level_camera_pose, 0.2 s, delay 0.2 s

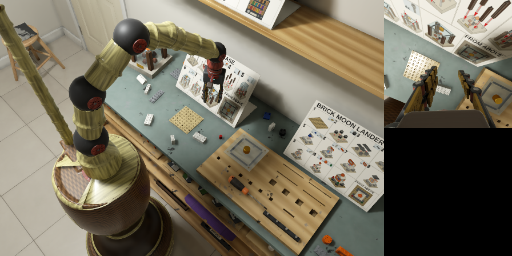R 86 1131 995, -1 100 0, 97 1 -24, 50. Base. Camera 1298, -1 81 59, 100 1 0
R522783499499600500597501476050 B500500500

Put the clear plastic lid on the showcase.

R540788474500600499588500452050
